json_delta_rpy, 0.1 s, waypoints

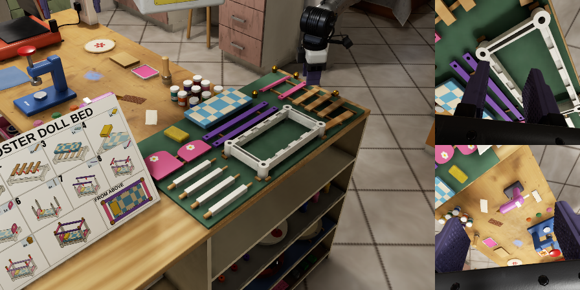R 489 -373 475, 0 0 -100, 0 -100 0, 94. L 513 255 196, -3 7 -100, 95 -31 -5, 39. Base. Camera 1442 -395 817, -73 28 -63, 35 94 1

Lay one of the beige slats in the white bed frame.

{"right": {"position": {"x": -0.1, "y": -0.1, "z": -0.4}}, "left": {"position": {"x": 17.6, "y": 46.8, "z": -60.0}, "rotation": {"roll": 1.2, "pitch": -1.5, "yaw": 17.5}}, "base": {"forward": -0.1, "left": 0.1, "turn_left": 0.0}}
